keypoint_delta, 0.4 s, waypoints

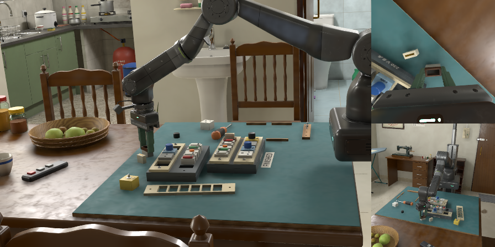R -162 532 1685, 0 100 -1, -54 1 84, 39. Base. Camera 573, -2 26 96, 100 7 0

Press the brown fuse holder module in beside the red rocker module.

R501492500479500532521500467 B500500500
